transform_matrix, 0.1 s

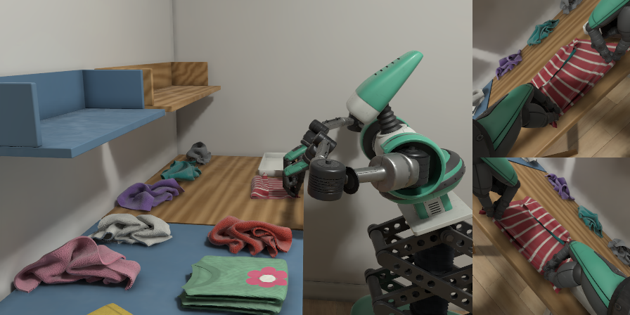R 472 -178 15, -1 3 -100, 95 30 0, 0, tips 15 39 125, 24 49 125, 8 50 125, -10 40 59, -21 40 53. L 466 8 16, -1 -4 -100, -98 20 0, 0, tips 16 -40 126, 26 -50 126, 3 -46 124, -10 -40 59, -21 -40 53. Base. Camera 437 1544 511, 15 -96 -23, -99 -15 0
right matrix: -0.302 0.953 -0.009 0.472 0.953 0.302 0.035 -0.178 0.036 0.002 -0.999 0.015; gripper: 0.000; thumb: 0.015 0.039 0.125; index: 0.024 0.049 0.125; middle: 0.008 0.050 0.125; ring: -0.010 0.040 0.059; little: -0.021 0.040 0.053
left matrix: -0.197 -0.980 -0.007 0.466 -0.980 0.197 -0.036 0.008 0.036 0.000 -0.999 0.016; gripper: 0.000; thumb: 0.016 -0.040 0.126; index: 0.026 -0.050 0.126; middle: 0.003 -0.046 0.124; ring: -0.010 -0.040 0.059; little: -0.021 -0.040 0.053
base: 0.000 0.000 0.000

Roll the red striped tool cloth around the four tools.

right matrix: -0.301 0.953 -0.013 0.473 0.953 0.302 0.034 -0.179 0.037 -0.002 -0.999 0.016; thumb: 0.018 0.063 0.115; index: 0.020 0.036 0.120; middle: 0.005 0.039 0.120; ring: -0.010 0.041 0.057; little: -0.021 0.040 0.052
left matrix: -0.197 -0.980 -0.011 0.467 -0.980 0.198 -0.032 0.009 0.034 0.004 -0.999 0.017; thumb: 0.017 -0.067 0.115; index: 0.020 -0.036 0.120; middle: 0.005 -0.038 0.119; ring: -0.010 -0.041 0.057; little: -0.021 -0.041 0.052
